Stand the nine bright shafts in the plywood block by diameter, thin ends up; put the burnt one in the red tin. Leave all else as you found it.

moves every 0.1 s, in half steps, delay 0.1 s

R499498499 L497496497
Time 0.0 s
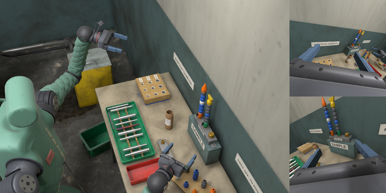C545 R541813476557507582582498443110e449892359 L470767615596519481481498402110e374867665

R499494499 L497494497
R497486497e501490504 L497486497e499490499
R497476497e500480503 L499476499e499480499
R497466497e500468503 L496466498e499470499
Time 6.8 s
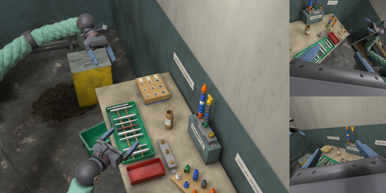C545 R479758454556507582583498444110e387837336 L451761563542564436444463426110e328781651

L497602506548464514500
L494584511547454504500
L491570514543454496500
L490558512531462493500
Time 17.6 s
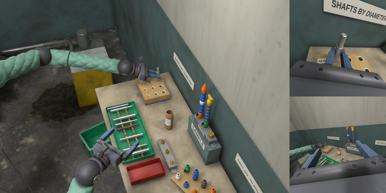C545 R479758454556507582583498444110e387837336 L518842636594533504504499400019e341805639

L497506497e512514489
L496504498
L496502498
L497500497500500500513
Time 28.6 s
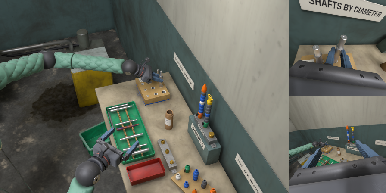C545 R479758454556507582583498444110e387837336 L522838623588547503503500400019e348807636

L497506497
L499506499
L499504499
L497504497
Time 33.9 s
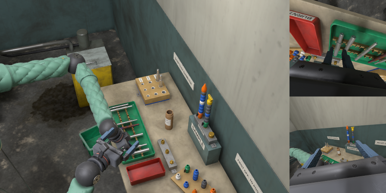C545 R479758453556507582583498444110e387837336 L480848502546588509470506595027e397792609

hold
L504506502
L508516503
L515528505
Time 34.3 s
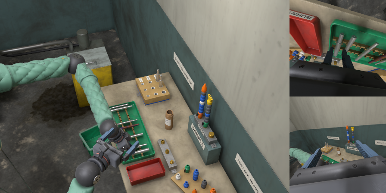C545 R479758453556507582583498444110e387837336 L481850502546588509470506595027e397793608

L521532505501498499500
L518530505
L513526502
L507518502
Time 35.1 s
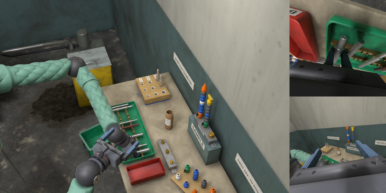C545 R479758453556507582583498444110e387837336 L486859504546588510469505595019e397796606

L500496500
L500484500
L501468504499500499500
L506444522493494498500
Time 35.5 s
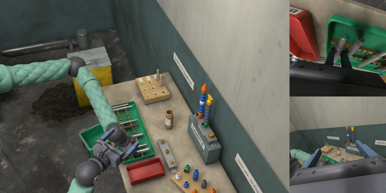C545 R479758453556507582583499444110e387837336 L487856504546588510469506595019e398795607

L512430543483484496500
L518436559469470496500
L524450570456456494500
L528462578452450492500
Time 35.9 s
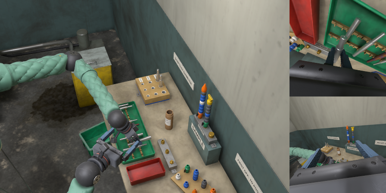C545 R479758453556507582583498444110e387837336 L491844516548588500450527582019e389792617

L529468576452452492500
L529470576451452491500
L530472578451450491500
L530474578452450492500
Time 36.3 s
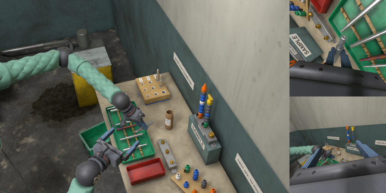C545 R479758454556507582583498444110e387837336 L498838534555583487428554543019e376794627

L530476581449450492500
L530478581451450491500
L530478581452450492500
L532478582452450492500e468514513
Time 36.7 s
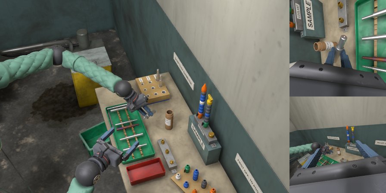C545 R479758454556507582583498444110e387837336 L506834552566573481425565490019e364796633

L532480582452450492500e473516509
L531482585451450491500e474522504
L530484584451450491500e479526500
L529484585452450492500
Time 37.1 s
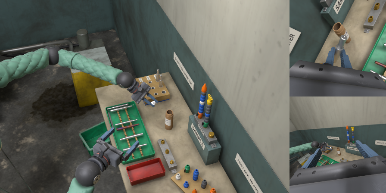C545 R479758454556507582583498444110e387837336 L512831569575563482439558446019e358798635

L530486586452450492500
L530488586449450492500
L528490588449450492500
L528492588452450492500
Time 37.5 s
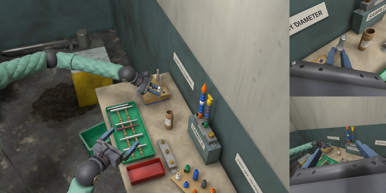C545 R479758454556507582583498444110e387837336 L520829591585552491473528408019e353806634

L528496588455452492500
L526504579465462494500
L521512565478474496500
L511512536490486498500
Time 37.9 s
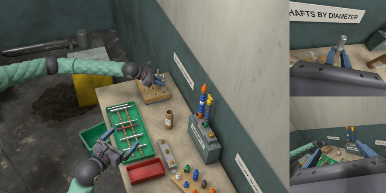C545 R479758454556507582583498444110e387837336 L526831609588548502502501400019e353815629

L504508513
L499502499500500500500
L497498497
L497496497
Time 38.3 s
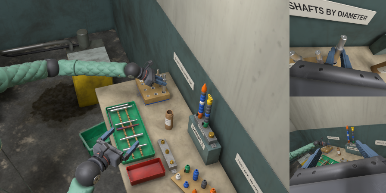C545 R479758454556507582583498444110e387837336 L527833611588548503504500400019e353816629

hold
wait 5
L497492497
hold
hold
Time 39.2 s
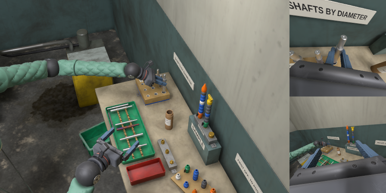C545 R479758454556507582583498444110e387837336 L527833610588548503504500400019e353816629

hold
L497496497499500499500
L497498497
L494502497500500497500
L496504498e509506492
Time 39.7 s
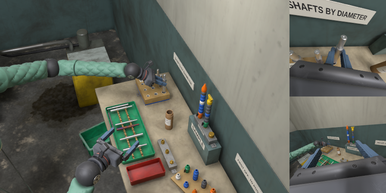C545 R479758454556507582583498444110e387837336 L527834610588547503504499400019e353817628

L497506497e510504491
L499506499e512506489
L497508497e512508489
L496506498
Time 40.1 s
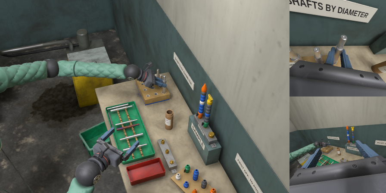C545 R479758454556507582583498444110e387837336 L527836610589546503504500400019e353817628

L496508498
L499508499
L499506499
L497504497
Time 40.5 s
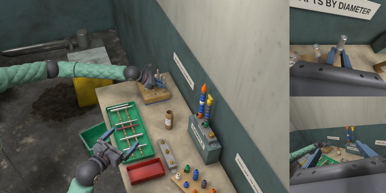C545 R479758454556507582583498444110e387837336 L527839610588547503504500400019e353818628

L497504497
L497504497
L499506499
L499506499
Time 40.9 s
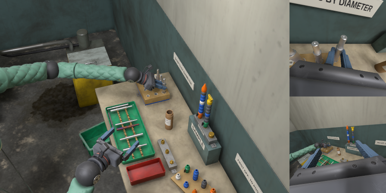C545 R479758454556507582583498444110e387837336 L527841610588547503504500400019e352819627

L497506497
L497506497
L497506497
L497504497
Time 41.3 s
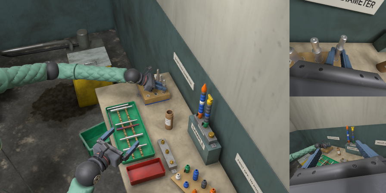C545 R479758454556507582583498444110e387837336 L527844610588547503504500400019e352821626

L497504497
L499502499500500500513
hold
L497496497
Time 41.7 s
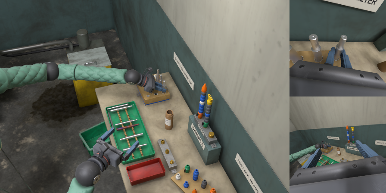C545 R479758454556507582583498444110e387837336 L527845610588547503504500400022e352821626

hold
hold
hold
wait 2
L497496500
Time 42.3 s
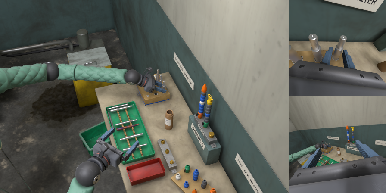C545 R479758454556507582583498444110e387837336 L527845610588547503504500400032e352821626

hold
hold
hold
L486490497
L471484494
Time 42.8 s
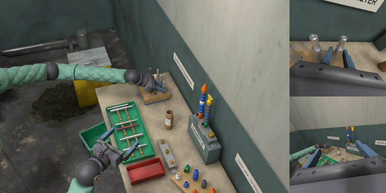C545 R479758454556507582583498444110e387837336 L527845610588547503504500400032e352821626

L450472484500500503500
L434464469497498508491e469482525
L428468441493498522500
L433478415491496538500
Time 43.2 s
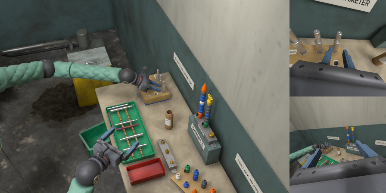C545 R479758454556507582583498444110e387837336 L515840606586551503505498400032e344817632

L443486395489496548500
L454492393488496549500
L461496389488496549500
L463498382488496549500
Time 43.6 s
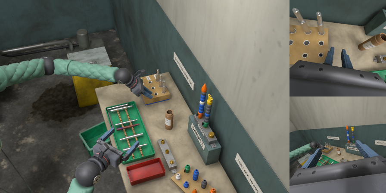C545 R479758454556507582583498444110e387837336 L503838584564577500510492401023e354816629

L466500382488496549500
L469500382486496550500
L471500383488496549500
L473502381489496550500
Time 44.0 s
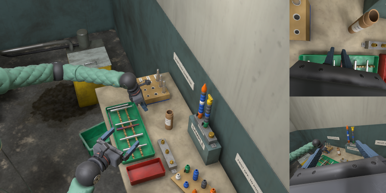C545 R479758454556507582583498444110e387837336 L497839562537593495516488402023e367818620

L473502381488496549500
L476504384488496549500e587488429
L474508386488496549500e586458446
L477510391489496545500e579450453
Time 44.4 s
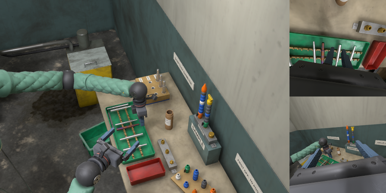C545 R479758454556507582583498444110e387837336 L492841536500599487524487404023e385819604

L480520407491498535500e563458459
L483526431493498522500e545468470
L489520461495498513500e528478483
L495510488e516486491
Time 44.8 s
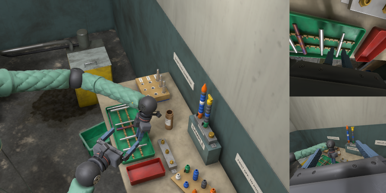C545 R479758453556507582583498444110e387837336 L487847515473594480529488405023e398808598

L496504498e509496492
L497502500e508502490
hold
L499498499
